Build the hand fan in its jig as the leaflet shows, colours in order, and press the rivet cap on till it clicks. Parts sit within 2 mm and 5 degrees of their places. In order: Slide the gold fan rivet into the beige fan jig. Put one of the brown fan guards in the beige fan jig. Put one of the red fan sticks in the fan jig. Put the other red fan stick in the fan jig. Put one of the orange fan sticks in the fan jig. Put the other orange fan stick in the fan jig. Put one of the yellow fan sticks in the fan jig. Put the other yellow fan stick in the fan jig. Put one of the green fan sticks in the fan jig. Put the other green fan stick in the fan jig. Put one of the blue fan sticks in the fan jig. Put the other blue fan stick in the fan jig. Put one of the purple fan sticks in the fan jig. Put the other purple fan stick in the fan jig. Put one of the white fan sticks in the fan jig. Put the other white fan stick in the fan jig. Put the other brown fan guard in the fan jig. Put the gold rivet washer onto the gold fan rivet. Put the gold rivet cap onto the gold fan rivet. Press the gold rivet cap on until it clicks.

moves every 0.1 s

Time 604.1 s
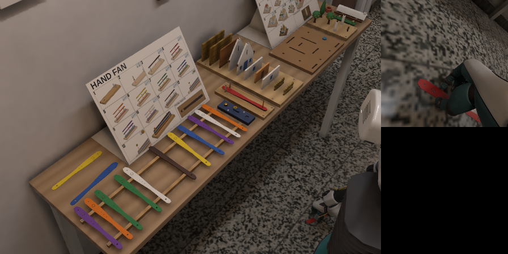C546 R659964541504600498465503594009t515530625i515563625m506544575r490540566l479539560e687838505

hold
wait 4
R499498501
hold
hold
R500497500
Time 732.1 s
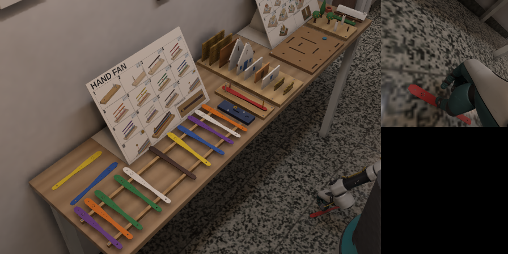C546 R666956552503600501466500594008t515530624i515563626m507543574r490540566l479539560e711836525

hold
R500504499
R501510498
R501513496
R501512495
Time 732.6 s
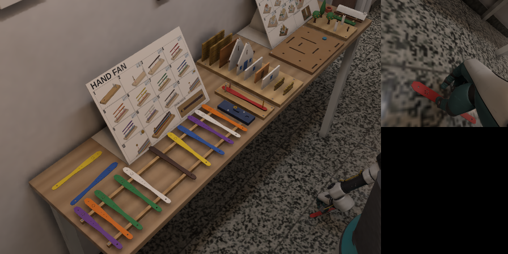C546 R667961550503600501466500594008t515530624i515563626m507543574r490540566l479539560e706837523

R501510496
R501507498
R501504499
R500502499
hold
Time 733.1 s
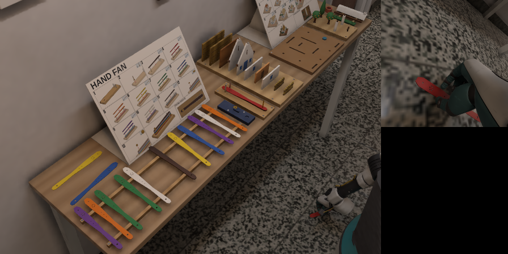C546 R667964550503600501466500594008t515530624i515563625m507543574r490540566l479539560e696838520

hold
hold
Rt500505500i500495500
hold
Ri501494500
Rt500504500i501493499
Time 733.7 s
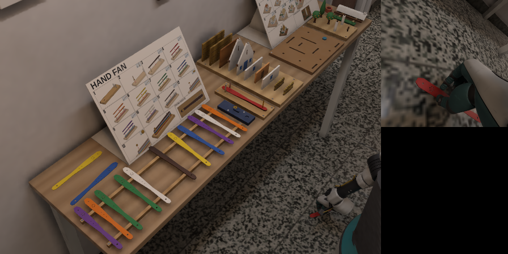C546 R667964550503600501466500594002t515535624i515560626m507543574r490540566l479539560e695838519

Rt500504500i501492499
hold
Rt500504500i500495500
Rt500501499i500498499
Rt501503499i501497499m500500498r500500498l500500498
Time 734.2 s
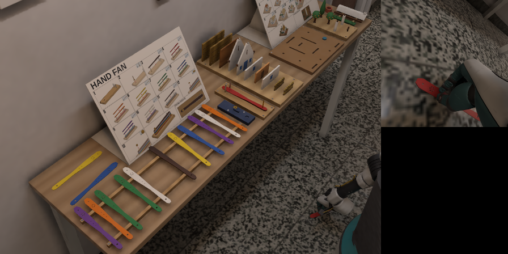C546 R667964549503600501466500594000t515537624i516553626m507543574r490540566l479539560e695838519

Ri501497498m500500497r500500497
Ri500499499l501500497
Ri500499499m500500497r500501498l501501498
hold
hold
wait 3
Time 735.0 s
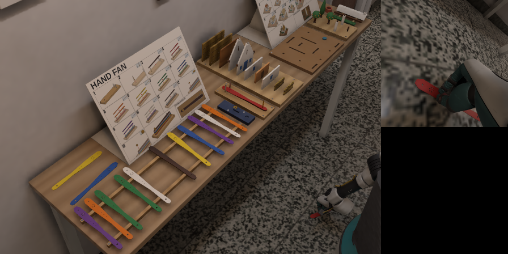C546 R667964550503600501466500594000t515536625i517551626m507543569r490541562l479540556e695838519

R500497500501500499500
R500497500501500498500
R500496500501500498500
R499495500501500497500
R500495500502500496500
